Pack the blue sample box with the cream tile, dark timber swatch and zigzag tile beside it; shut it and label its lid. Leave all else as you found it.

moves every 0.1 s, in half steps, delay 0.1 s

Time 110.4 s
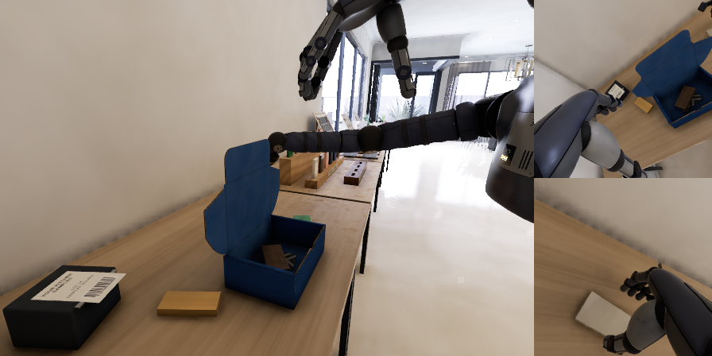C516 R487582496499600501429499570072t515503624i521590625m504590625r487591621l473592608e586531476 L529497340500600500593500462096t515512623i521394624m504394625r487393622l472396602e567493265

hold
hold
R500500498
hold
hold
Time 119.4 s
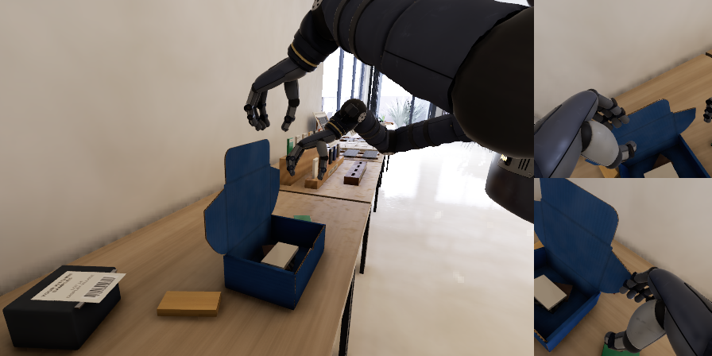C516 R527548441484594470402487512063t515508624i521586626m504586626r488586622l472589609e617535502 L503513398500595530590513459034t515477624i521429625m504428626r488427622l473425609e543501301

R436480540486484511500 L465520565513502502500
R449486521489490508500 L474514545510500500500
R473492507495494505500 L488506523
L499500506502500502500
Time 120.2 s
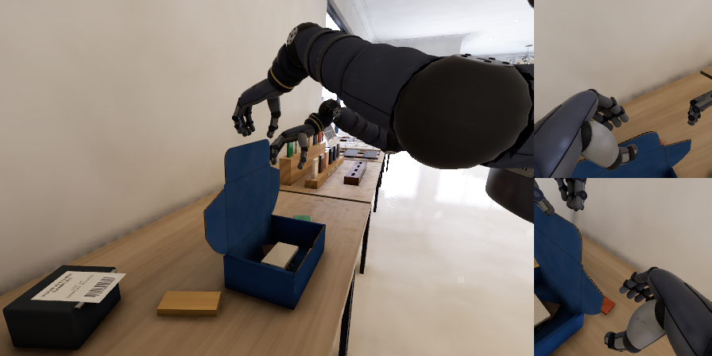C516 R515544448481589459402481503063t515508624i521586626m504586626r488586622l472589609e615536501 L496517411499593538590517459036t515478624i521428625m504428626r488427622l473425609e541504310

R500500498t500505500i500496500m500496500r500496500l500495500 L500508500t500495500i500505500m500506500r500505500l500505500
R499504494 L502520500
R496508489t500504500i500496500 L500534500t500495500m500506500r500505500l500505500
R493510485t500508499i500497499m500497499 L500540500t500496500i500505500m500506500r500505500l500505500
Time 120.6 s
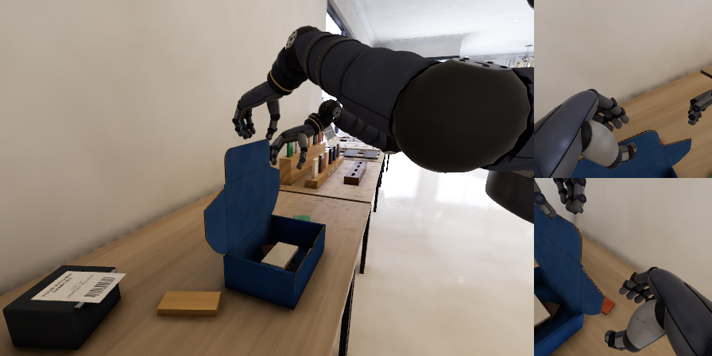C516 R515545447481589459402481503056t515512624i521582626m504583626r488583622l472584609e615536501 L496520411499593538590517459027t515474624i521432625m504433626r488432622l473429609e541506309

R493510485t499500500i500500499m500499500 L500540500t500496500i500505500m500506500r500505500l500505500
R496510487t500499500i499500500 L500532498t500496500m500506500r500505500l500505500
R495510485i500501500 L500520500t500496500i500505500m500506500r500505500l500505500e501502494
R495510485 L502508500t500496500i500505500m500506500r500505500l500505500e501498496
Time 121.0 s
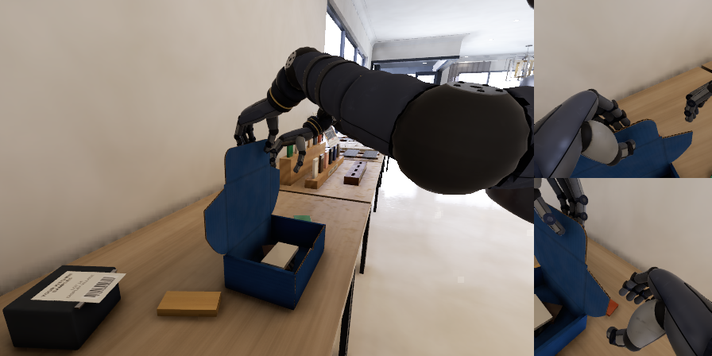C516 R514547444481589459402481503053t515513624i521582625m504581626r488582622l472584609e613537499 L496527411500593538590517459017t515470624i521437625m504440626r488437622l472435609e541510308

R495510485 Lt500496500i500505500m500506499r500505500l500505500
R496510487 Lt500496500i500505500m500506499r500505500l500505500
R494508489 L500500500t500496500i500505500m500505500r500505500l500505500
R496508489 Lt500495500i500505500r500505500l500505500
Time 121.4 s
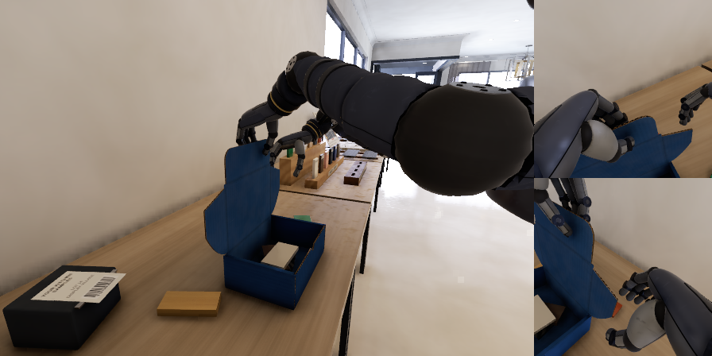C516 R512549441481589459402481503054t515512624i521581625m504581626r488582622l472584609e611539498 L496528411499593538590517459005t515465624i521443626m504447625r488443622l472441609e541509308

R496506491 Lt500495500i500506500m500502500r500505500l500505500
R499504492 Lt500495498i500503499m500502499r500507500l500507500
R510504490 Lt502482493i499509496m500506497
R532502486 Lt504470485i499515492m501510495r501505498
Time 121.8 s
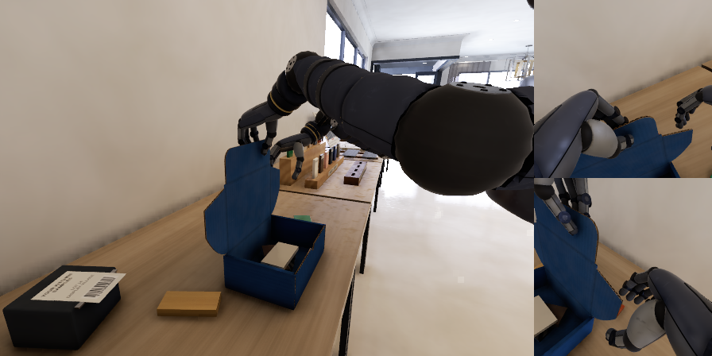C516 R512550439481589459402481503054t515512624i521581625m504581626r488582622l472584609e611540497 L496528411499593538590517459000t515463625i521448626m504448626r487449622l472448609e541509308

R545500480 Lt505466482i499516491m501510494r501506497l501502499
R549498469e520500511 Lt504465482i498516492m501511494r501506497l502503499
R541500458e509502504 Lt504466482r501505497
R531500448i500497501 Lm500510495r501506497l502503499
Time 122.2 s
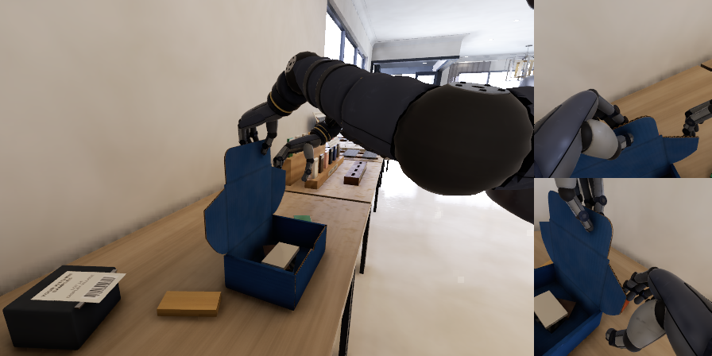C516 R521550434481589459402480504055t515512624i521584625m504581626r488582622l472584609e615540499 L496528411500593538589517458000t515462624i521449624m505450625r487450622l472449610e541509308

R518500440i501496501
R505500436
R493500440i501497500
R484500446i501497500
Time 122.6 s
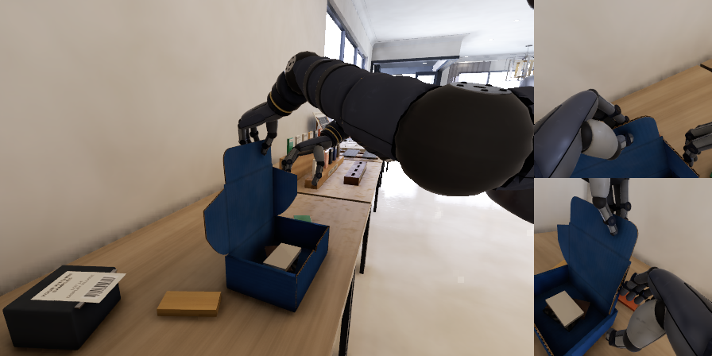C516 R524550422481589459402481504054t515512624i520581626m504581626r488582622l472584609e609543494 L496528411500593538589517458000t515462624i523449625m504450625r487450622l472449610e541510308

R489500472
R505500507i501501500
R515500540
R512500557i501503500
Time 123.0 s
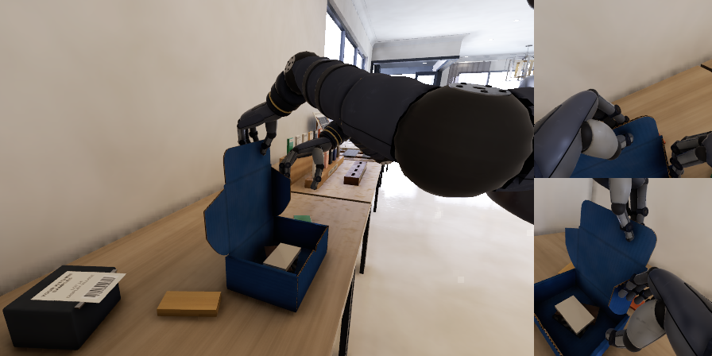C516 R523550419481589459402481503053t515512624i521578626m504581626r488582622l472584609e609543494 L496528411500593538589517458000t516461624i523449625m504450625r487451622l472449609e542510308

R506498554
R497500541i500503500
R494500525
Ri499501500
